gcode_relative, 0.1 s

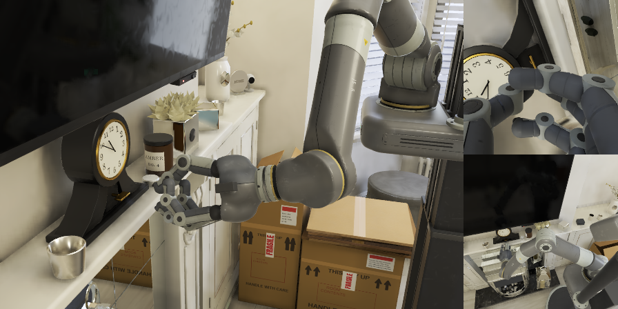R 493 560 1147, 96 0 -28, -25 41 -87, 12, tips 0 -21 176, 30 -20 144, 0 15 178, -30 -20 144. Camera 195 1231 1504, 24 -90 -35, -96 -27 2

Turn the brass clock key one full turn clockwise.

G91 G1 X11.1 Y-1.6 Z-3.0 A0.0 B0.0 C0.0 S12.1
